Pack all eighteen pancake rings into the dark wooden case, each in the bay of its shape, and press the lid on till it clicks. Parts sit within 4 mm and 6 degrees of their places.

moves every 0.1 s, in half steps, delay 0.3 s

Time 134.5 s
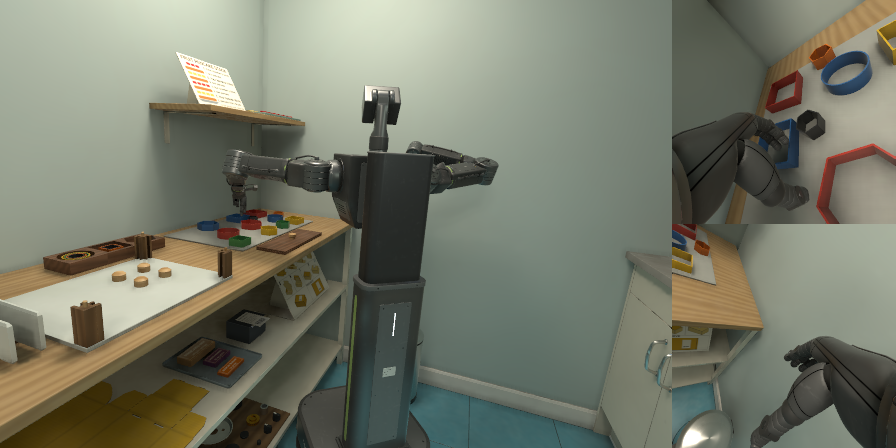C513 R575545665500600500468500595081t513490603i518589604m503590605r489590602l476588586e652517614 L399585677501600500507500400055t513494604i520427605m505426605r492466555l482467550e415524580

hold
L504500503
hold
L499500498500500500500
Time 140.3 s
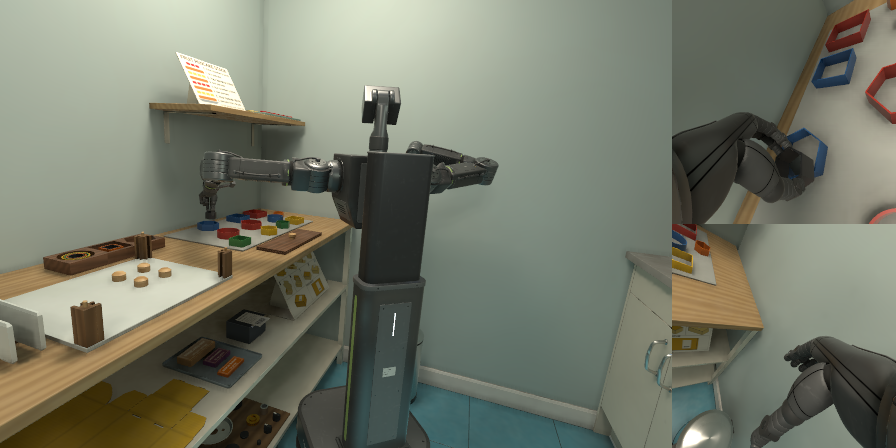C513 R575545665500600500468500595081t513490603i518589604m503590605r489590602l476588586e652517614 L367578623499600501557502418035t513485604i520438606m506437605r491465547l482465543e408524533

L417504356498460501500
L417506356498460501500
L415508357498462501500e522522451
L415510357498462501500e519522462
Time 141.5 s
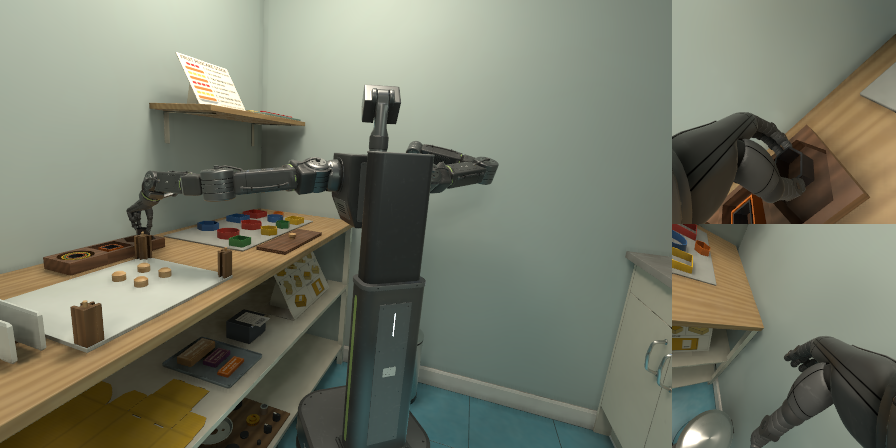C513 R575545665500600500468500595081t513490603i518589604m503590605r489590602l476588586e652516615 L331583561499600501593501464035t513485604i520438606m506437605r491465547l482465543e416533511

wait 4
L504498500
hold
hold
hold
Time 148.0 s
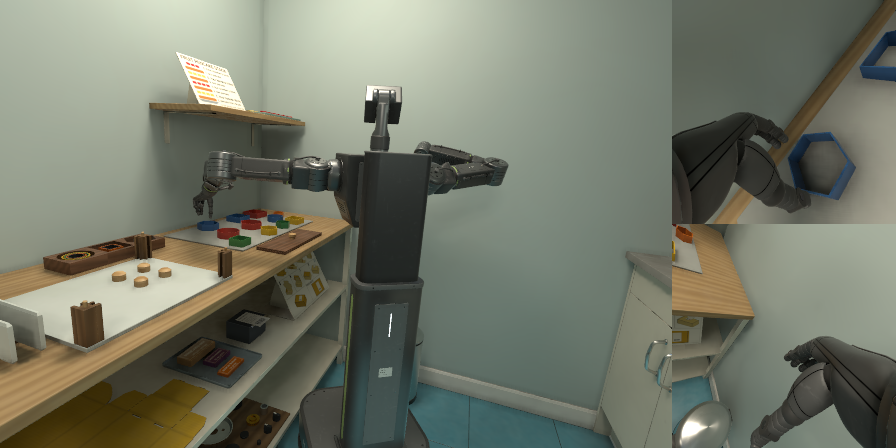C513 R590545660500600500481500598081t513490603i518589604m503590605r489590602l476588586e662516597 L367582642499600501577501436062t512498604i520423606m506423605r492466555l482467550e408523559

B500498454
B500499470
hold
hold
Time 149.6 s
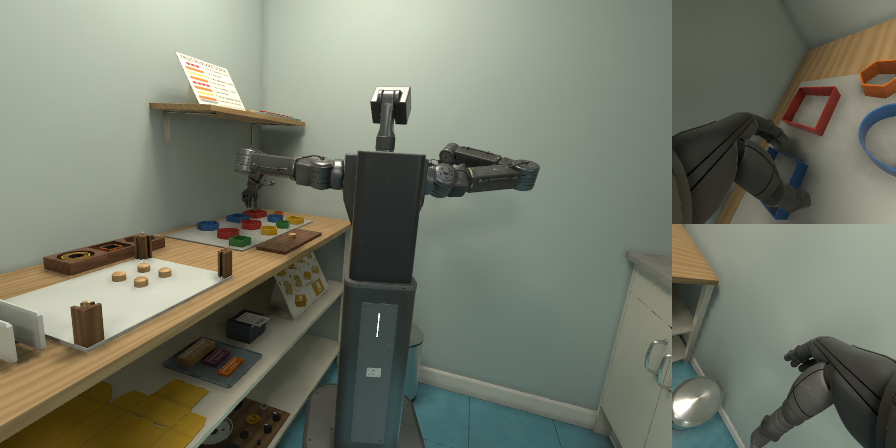C513 R615545646500600500502500600081t513490603i518589604m503590605r489590602l476588586e670516573 L405581693500600500556500417062t512498604i520423606m506423605r492466555l482467550e421521601

L594520612503512501500
L576520589501510502500
L556518564503508501500
L530512534
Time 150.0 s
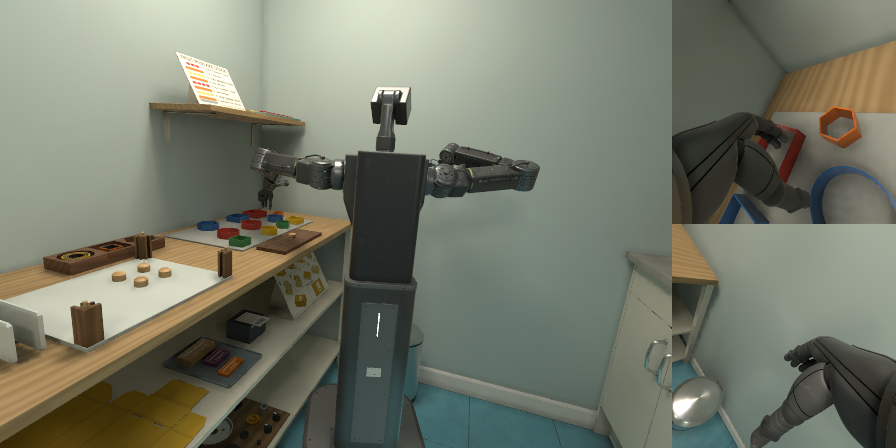C513 R615545646500600500502500600081t513490603i518589604m503590605r489590602l476588586e670516573 L421584712499600500550501414062t512498604i520423606m506423605r492466555l482467550e435522620

L513506513502502499500
hold
hold
hold
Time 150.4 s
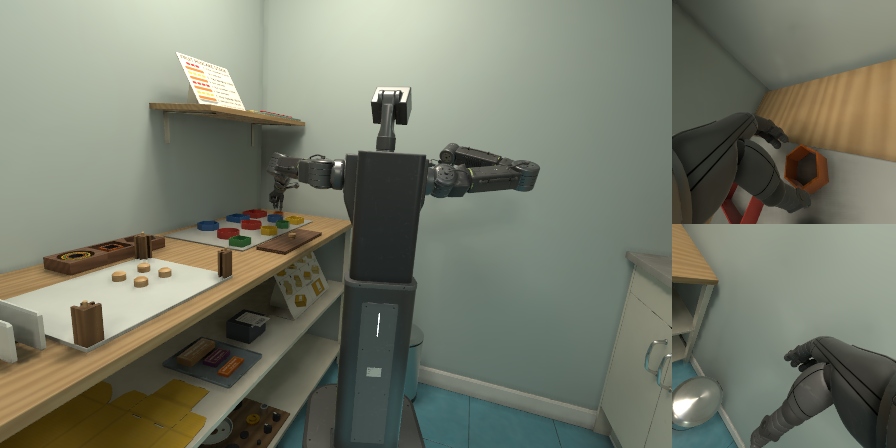C513 R615545647500600500502500600081t513490603i518589604m503590605r489590602l476588586e670517573 L430587723499600501547501412062t512498604i520423606m506423605r492466555l482467550e444526628

hold
hold
L498508496501502502500
L498518496501506502500
L498526496
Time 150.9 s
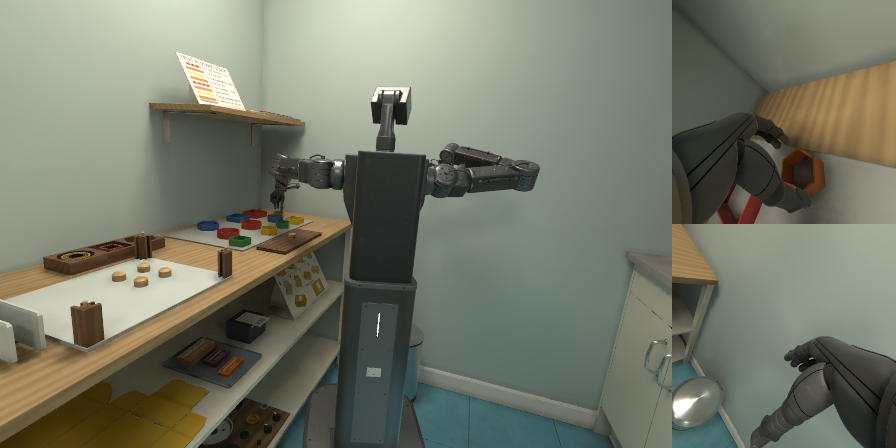C513 R615545646500600500502500600081t513490603i518589604m503590605r489590602l476588586e670517573 L430587723500600501547501412062t512498604i520423606m506423605r492466555l482467550e445526628

L500524496
L500518496
hold
hold
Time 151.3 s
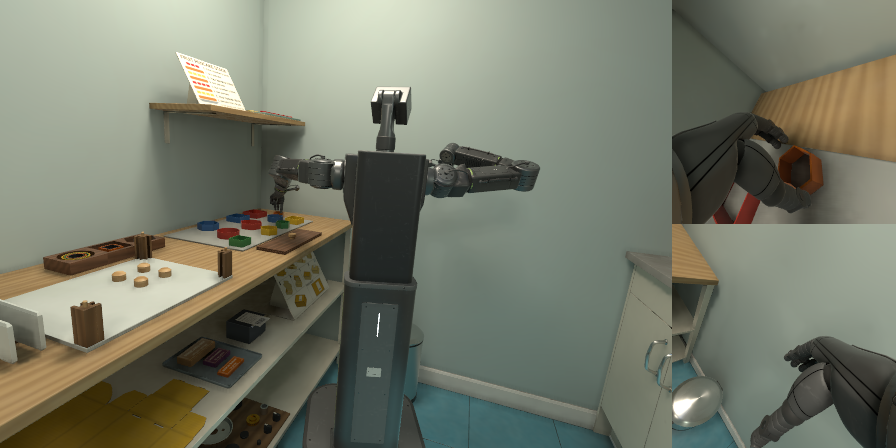C513 R615545646500600500502500600081t513490603i518589604m503590605r489590602l476588586e670517573 L430591723499600501544501410062t512498604i520423606m506423605r492466555l482467550e445528628

hold
L501498497t500497500i500501500m500503500
Lt500495500i500504500m500505500
Lt500495500
Lt500495500i500504500m500505500
Lt500495500i500504500m500505500
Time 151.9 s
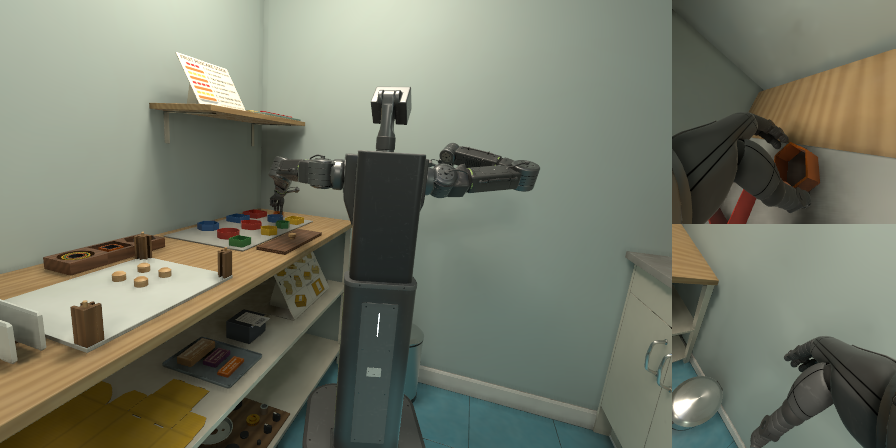C513 R615545646500600500502500600081t513490603i518589604m503590605r489590602l476588586e670517573 L430592723499600501544502410058t512496604i520424606m506426605r492466555l482467550e445529628

Lt500495500i500504500m500505500
Lt500495500i500504500m500505500
Lt500501500i500504500m499500500
Li500504500m500499500
Lt500495500i500501500m500503499l501500499
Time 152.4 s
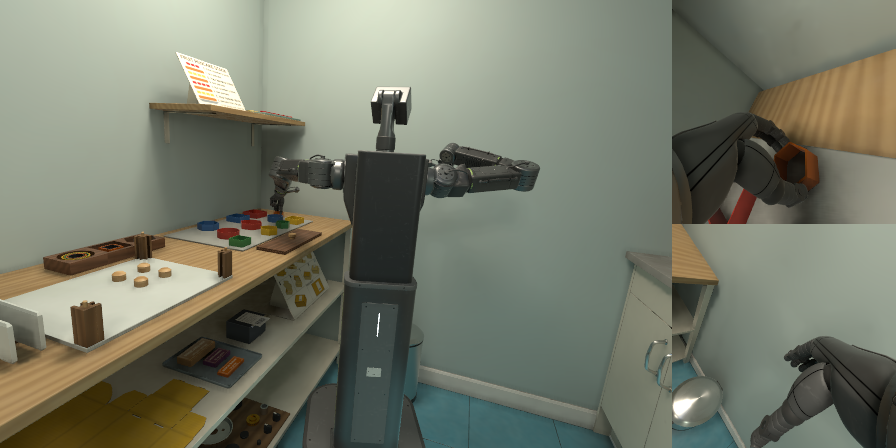C513 R615545646500600500502500600081t513490603i518589604m503590605r489590602l476588586e670517573 L430592723499600501544502410047t513491604i520430606m506431606r492466555l482467550e445529628

Lt501488499i500502500m500506499r500500498l501500498
Lt501483498i499504499m500508498
L501496497t501485498i499505499r500500497l501500498
L501484497t501485498i499507499m500508498l501500498
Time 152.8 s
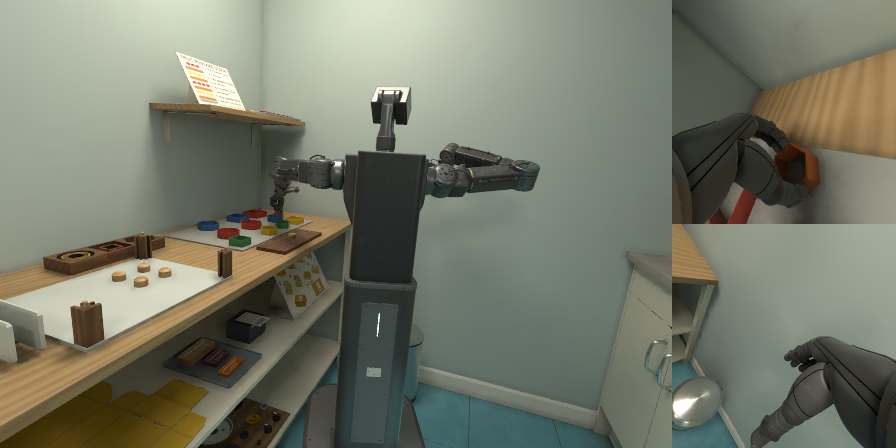C513 R615545646500600500502500600081t513490603i518589604m503590605r489590602l476588586e670517573 L430592723499600501544502410046t513490604i520431606m505432605r492466555l482467549e445529628

L501470497r500500498
L500450496m500508499r500500498l500500498
L496440493
L487446479500498500500r500500498l500500498
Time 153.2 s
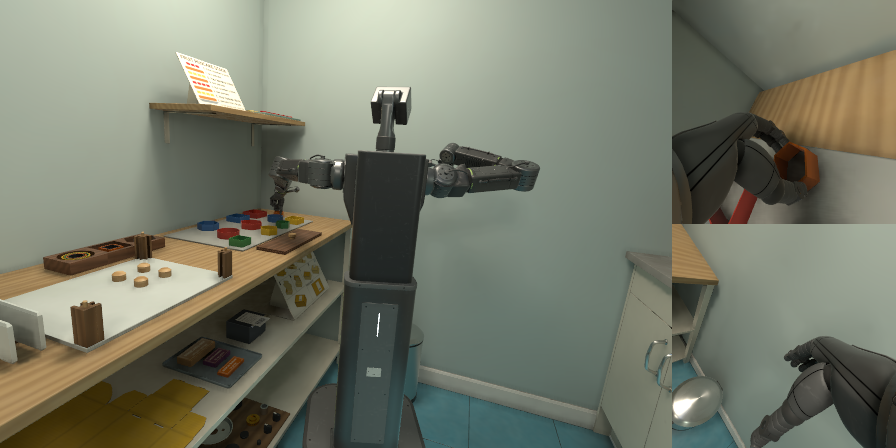C513 R615545646500600500502500600081t513490603i518589604m503590605r489590602l476588586e670517573 L430589723499600501544502410045t513490604i519431605m505432605r492466552l483467547e445528628

L474458462500496500500
L449470429500494500500t500486498r500500498l500500498e431462438
L426474401499492498500
L411478379499490498500
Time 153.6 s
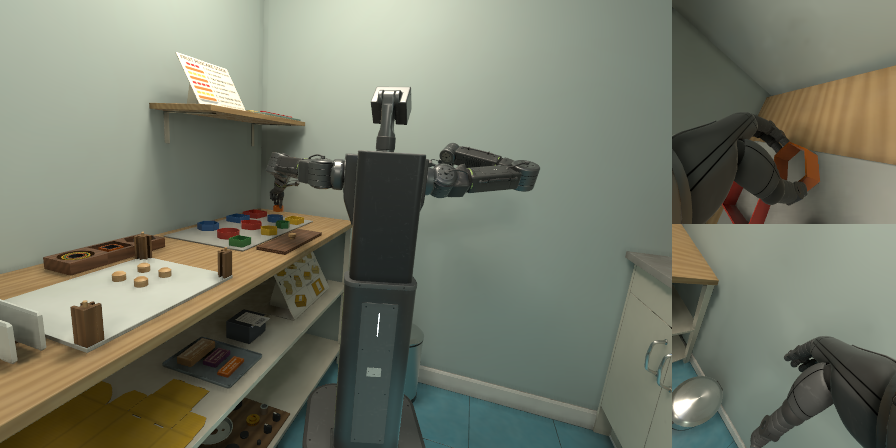C513 R615545646500600500502500600081t513490603i518589604m503590605r489590602l476588586e670517573 L428582721499600501545502411045t513490604i519431605m505432605r492466550l482467545e440523625

L406482370499488498500r500499499l500499499
L405488368499488498500
L408494374499488498500
L426500396497490499500
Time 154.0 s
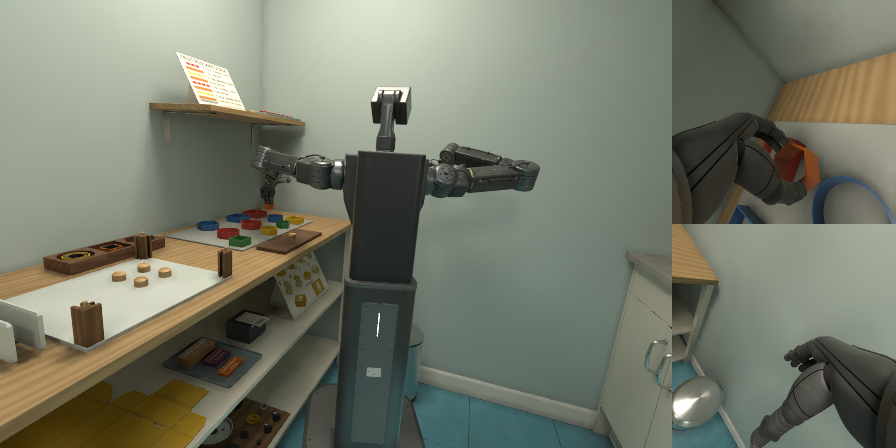C513 R615545646500600500502500600081t513490603i518589604m503590605r489590602l476588586e670517573 L415578704499600502550502413045t513490604i519431605m505432605r492466549l482467544e425518608

L446502424497492499500r500499499l500499499
L470504454
hold
hold
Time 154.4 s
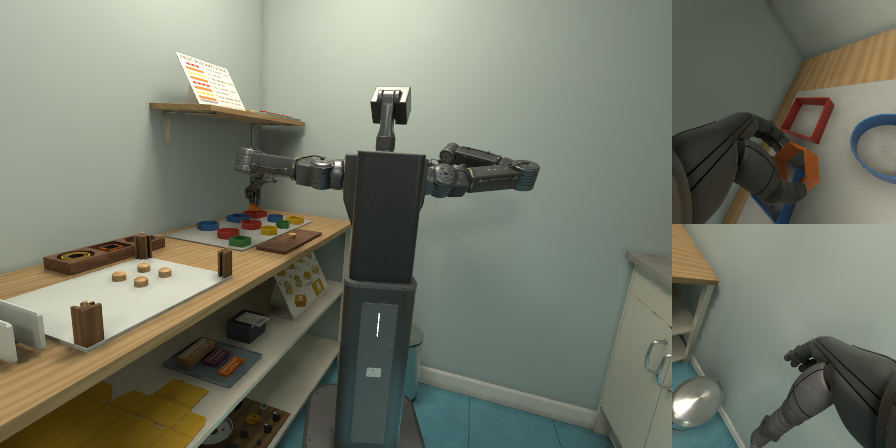C513 R615545646500600500502500600081t513490603i518589604m503590605r489590602l476588586e670516573 L403577686499600501555502416045t513490604i519431605m505432605r492465548l482466543e416521591

hold
hold
hold
B500500508
B500500522
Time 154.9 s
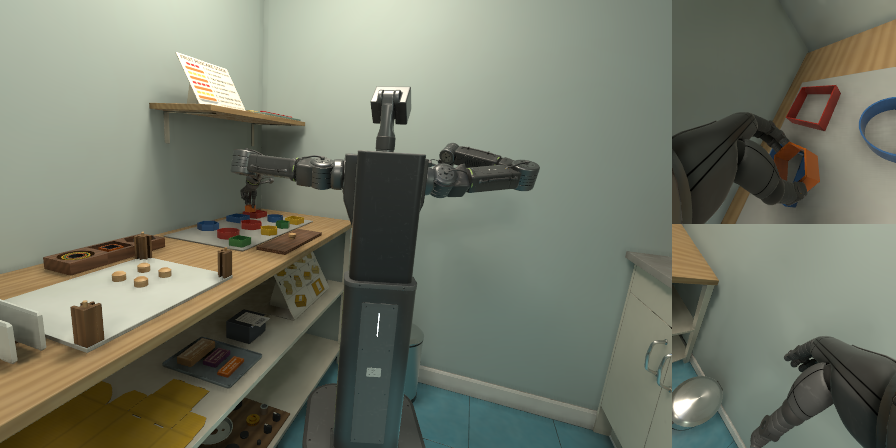C513 R615545646500600500502500600081t513490603i518589604m503590605r489590602l476588586e670516573 L401578684499600501556501417045t513490604i519431605m505432605r492465547l482465542e416522589

L499498498 B500500538
B500501552
B500501563
B500501571
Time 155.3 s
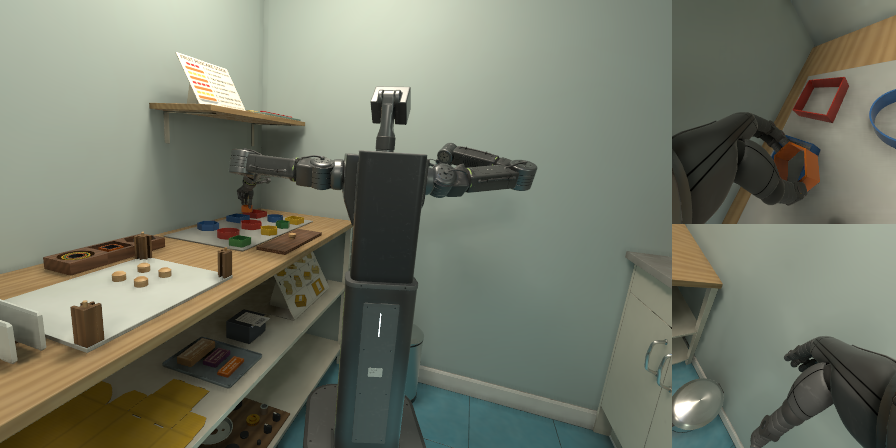C513 R607545652500600500495500600081t513490603i518589604m503590605r489590602l476588586e668516580 L391578673499600501562501421045t513490604i519431605m505432605r492465547l482465542e413522582

B500501575
B500501575
B500500571
B499500564
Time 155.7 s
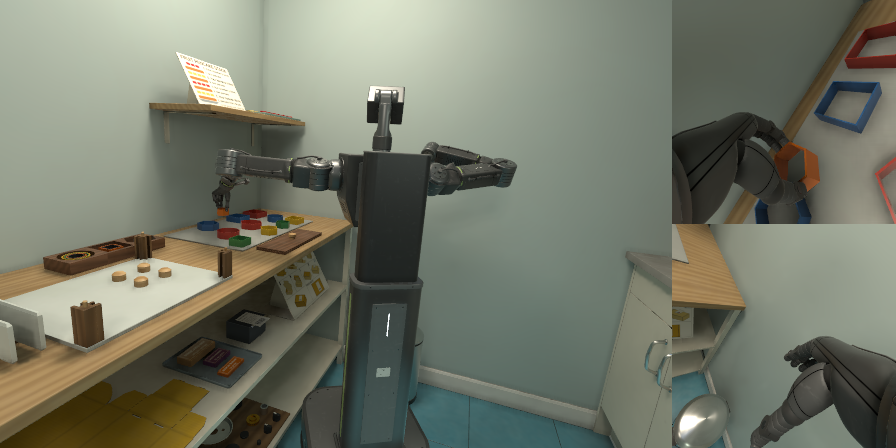C513 R584545663500600500475500597081t513490603i518589604m503590605r489590602l476588586e659516604 L368578640499600500576501435045t513490604i519431605m505432605r492465547l482465542e408522556

B499501553
B500501538
B500500522
hold
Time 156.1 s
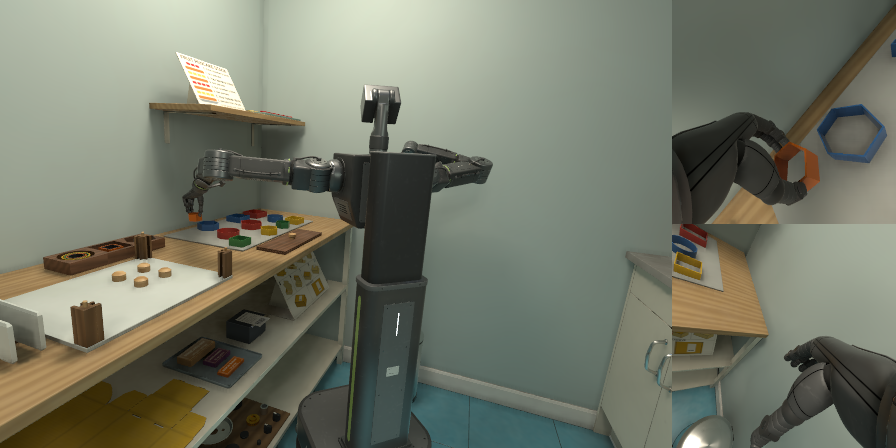C513 R563545668500600500458500591081t513490603i518589604m503590605r489590602l476588586e646516624 L354578609499600500586501449045t513490604i519431605m505432605r492465547l482465542e409522532

hold
hold
hold
hold
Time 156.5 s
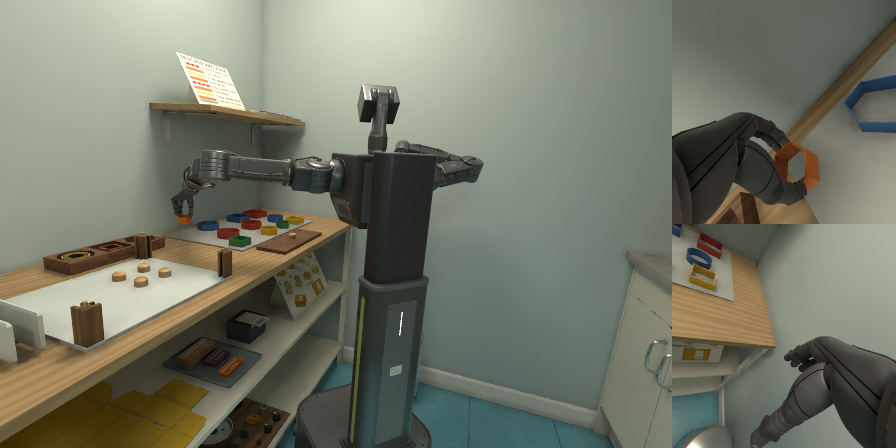C513 R560545669500600500456500590081t513490603i518589604m503590605r489590602l476588586e643516628 L353578604499600500587501451045t513490604i519431605m505432605r492465547l482465542e409522526

L492496479500498500500
L480492456500496500500
L459492418500492500500
L443498385500490500500
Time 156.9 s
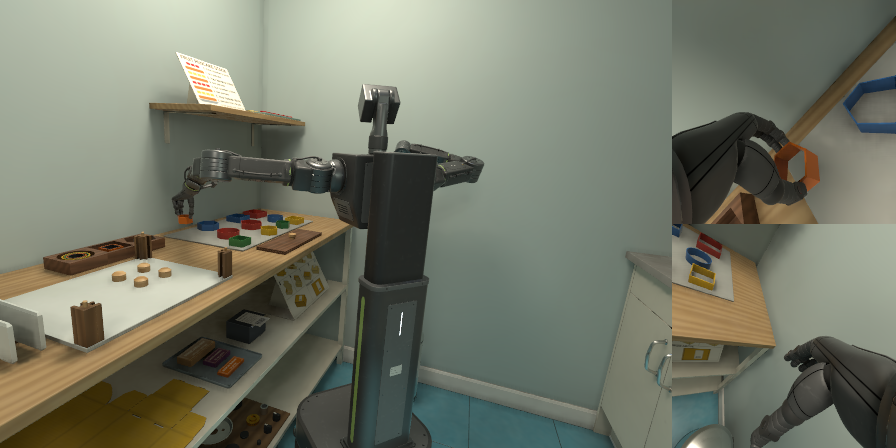C513 R560545669500600500456500590081t513490603i518589604m503590605r489590602l476588586e643516628 L353578604499600500587501451045t513490604i519431605m505432605r492465547l482465542e409522526

L430506365500488500500
L427512358500488500500
L427518358501488502500
L429524363501488502500
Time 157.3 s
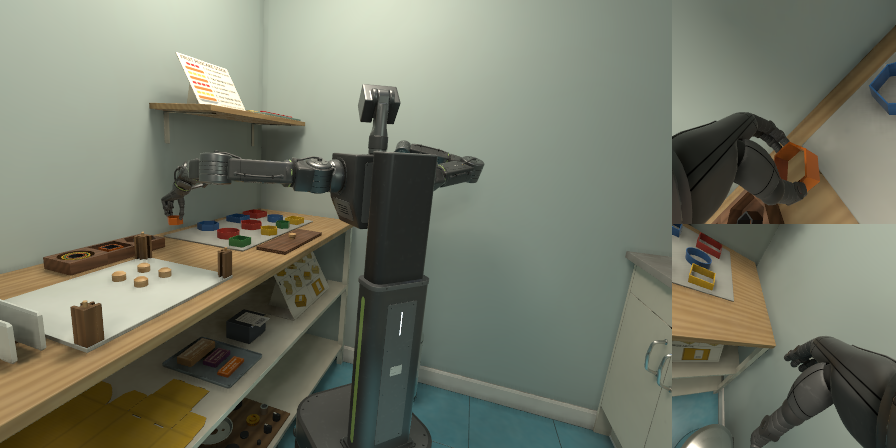C513 R560545669500600500456500590081t513490603i518589604m503590605r489590602l476588586e643516628 L343578585499600500590501457045t513490604i519431605m505432605r492465547l482465542e411524518

L445524389499490503500t499486498i501506500m499509498r499499499
L460520419498492501500
L479512454
hold
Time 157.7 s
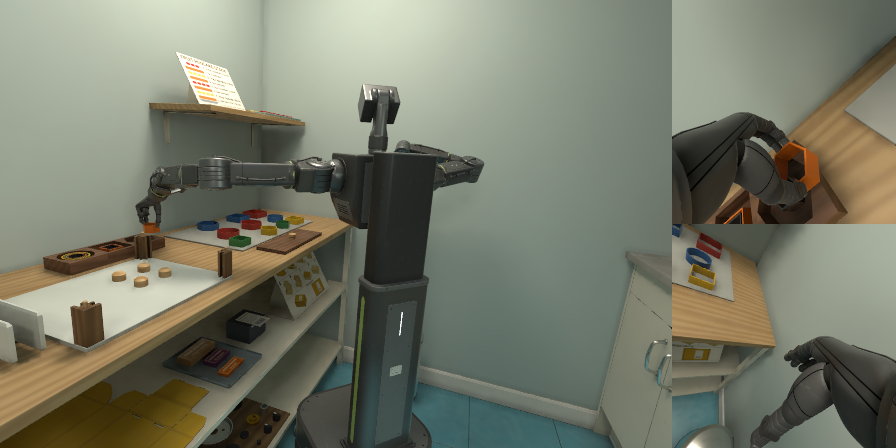C513 R560545669500600500456500590081t513490603i518589604m503590605r489590602l476588586e643516628 L333581566499600501592501462045t512490604i520431605m505432605r492465547l482465542e414526511

hold
hold
hold
hold
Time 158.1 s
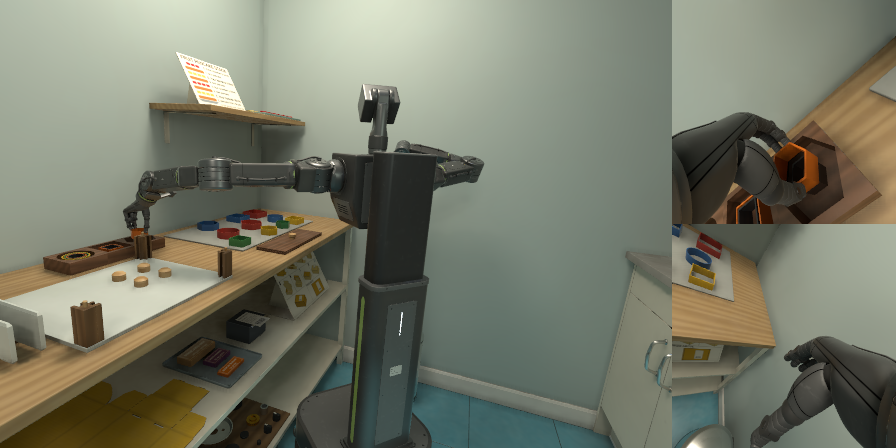C513 R560545669500600500456500590081t513490603i518589604m503590605r489590602l476588586e643516628 L330583560499600500593501463045t511490604i521432606m505432605r491464547l482465542e414527511

Lt502486498i499506499
L503498501
hold
hold
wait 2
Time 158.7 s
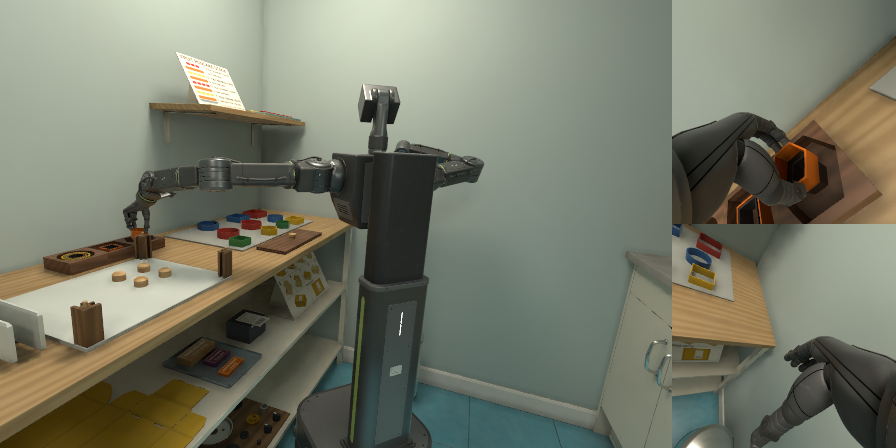C513 R560545669500600500456500590081t513490603i518589604m503590605r489590602l476588586e643516628 L330583560499600500593501464045t513490604i520432605m505432605r491464547l482465542e414527511

L504500498
L504502498
L504506498
L504508498
L502510499
L502512499
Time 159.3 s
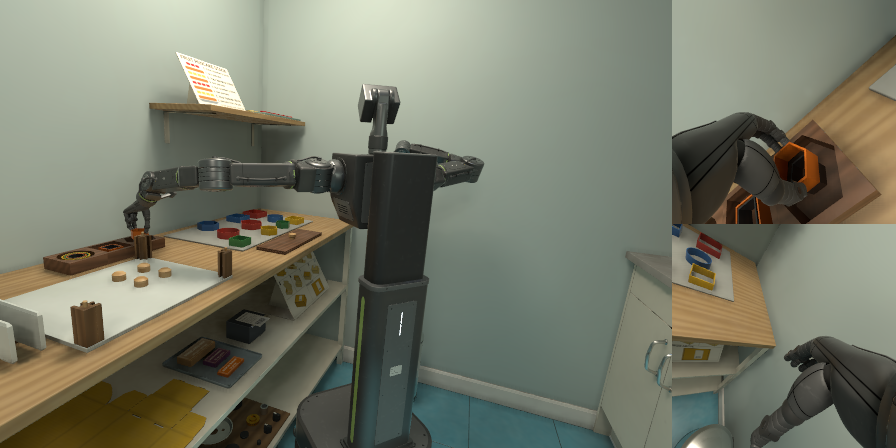C513 R560545669500600500456500590081t513490603i518589604m503590605r489590602l476588586e643516628 L330584560499600500593501464045t513490604i520432605m505432605r491464547l482465542e414527510

L502512499
L504514498
L504512498
L502512499
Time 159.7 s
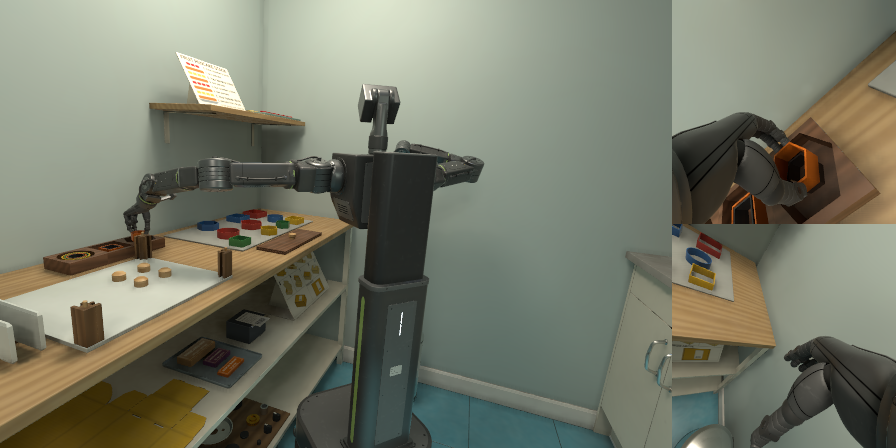C513 R560545669500600500456500590081t513490603i518589604m503590605r489590602l476588586e643516628 L330586560499600500593501464045t513490604i520432605m505432605r491464547l482465542e414527511

L502512499
L502512499
L503512501
L502512499
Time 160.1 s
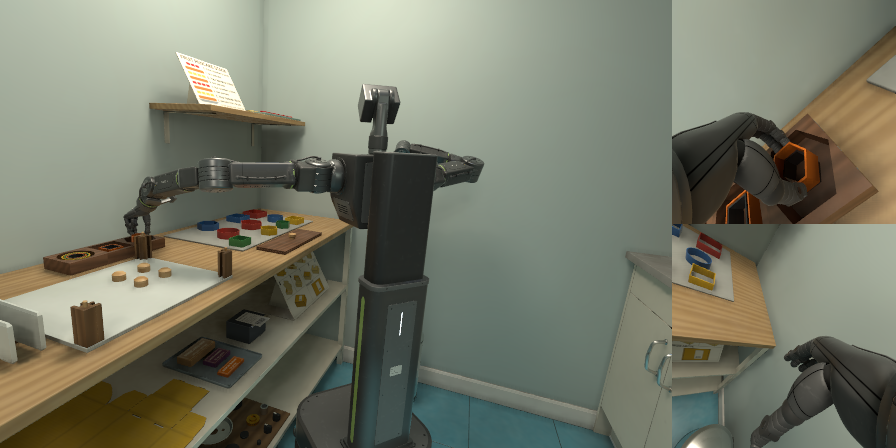C513 R560545669500600500456500590081t513490603i518589604m503590605r489590602l476588586e643516628 L330589560499600500593501464045t513490604i520432605m505432605r491464547l482465542e413527512

L500512500
L497510499
L498506501
hold
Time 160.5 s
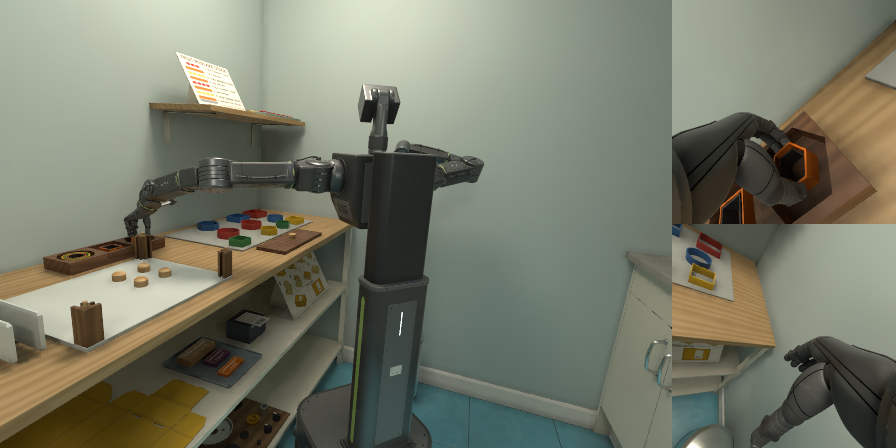C513 R560545669500600500456500590081t513490603i518589604m503590605r489590602l476588586e643516628 L330591560499600500593501463045t513490604i520432605m505432605r491464547l482465542e413527512

hold
hold
Lt499509500i500501500m500501500l501500500
Li500501500m500501500
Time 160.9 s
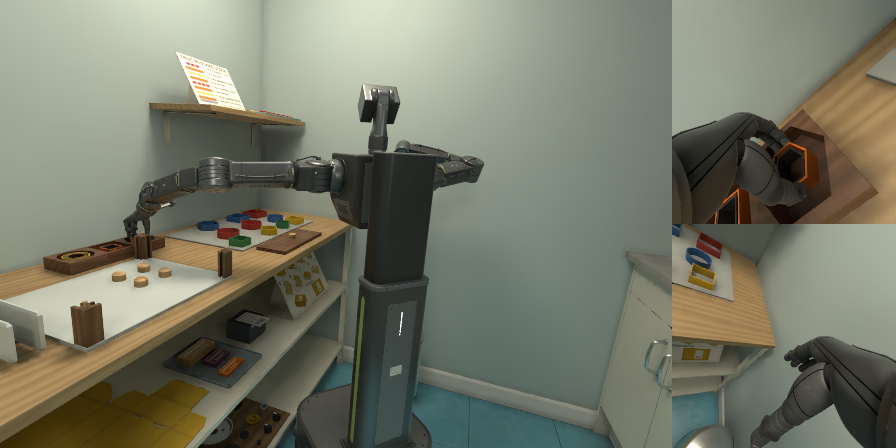C513 R560545669500600500456500590081t513490603i518589604m503590605r489590602l476588586e643516628 L330592560499600500593501464045t513490604i520432605m505432605r491464547l482465542e413527513

Lt499509500i500499500m500500501
Lt499506499i500499500m500499500
Lt499502500
Lt500499500
Lt500497501
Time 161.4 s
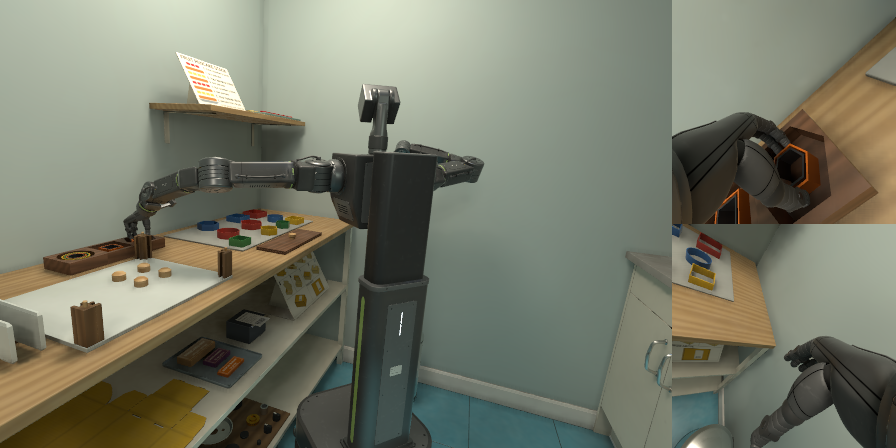C513 R560545669500600500456500590081t513490603i518589604m503590605r489590602l476588586e643516628 L330592561499600500593501464053t512499604i520432605m505433606r491464547l482465542e413527513

hold
Lt500498500
hold
hold
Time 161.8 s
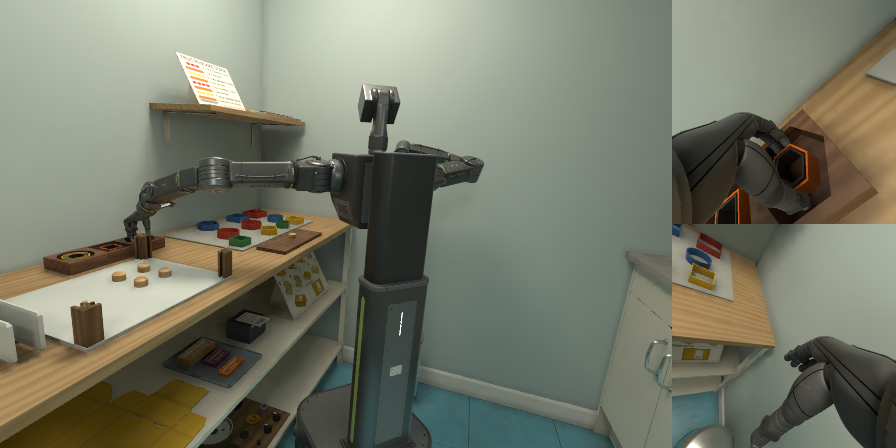C513 R560545669500600500456500590081t513490603i518589604m503590605r489590602l476588586e643516628 L330592561499600500593501464052t511497604i520432605m505432605r491464547l482465542e413527513

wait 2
L502484499t501502500i500491500m501491500r500502508l501502507
L502470499t501506500i500487500m501486500
L502458499
L506456499500502500500r500500503l500500503
L521464503500510500500
